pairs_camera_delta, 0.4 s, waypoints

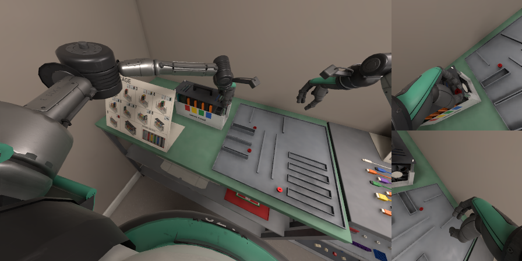R 436 -108 522, 2 65 76, 2 -76 65, 28, tips 15 25 124, 24 68 125, 7 68 125, -10 40 66, -21 39 60. L 143 -127 605, 1 64 77, -44 69 -57, 9, tips 14 -34 124, 24 -57 125, 6 -60 125, -10 -43 56, -22 -42 51. Base. Head 17 49. Camera 570, -1 -64 -77

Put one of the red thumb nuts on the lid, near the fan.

R: position x=+0 y=+0 z=+0 thumb thumb_x=+0 thumb_y=+0 thumb_z=+0 index index_x=+0 index_y=-1 index_z=+0 middle middle_x=+0 middle_y=+0 middle_z=+0 ring ring_x=+0 ring_y=+0 ring_z=+0 little little_x=+0 little_y=+0 little_z=+0 | L: position x=-2 y=-1 z=-1 rotation rx=+0.2 ry=+11.2 rz=+14.1 grip=-9 thumb thumb_x=+1 thumb_y=-12 thumb_z=-4 index index_x=-1 index_y=+4 index_z=-2 middle middle_x=+0 middle_y=+9 middle_z=-4 ring ring_x=+0 ring_y=+0 ring_z=+0 little little_x=+0 little_y=+0 little_z=+0 | base forward=+0 left=+0 turn_left=+0.0 | head pan=+0.0 tilt=-0.1
